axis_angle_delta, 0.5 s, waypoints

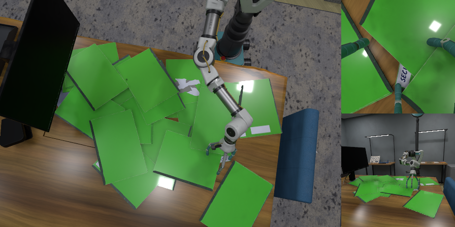R 896 -193 37, 45 -12 -88, -87 15 -47, 125, tips 0 -69 200, 60 34 199, -60 34 200. Base. Camera 983 -459 1418, -25 0 -97, -1 100 1

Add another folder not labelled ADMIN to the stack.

position: -5.9 1.0 0.1; rotation: 1.00 -0.08 0.00 0.6; gripper: 12.6; thumb: 0.0 0.0 0.0; index: 0.0 0.0 0.0; middle: 0.0 0.0 0.0
base: 0.0 0.0 0.0
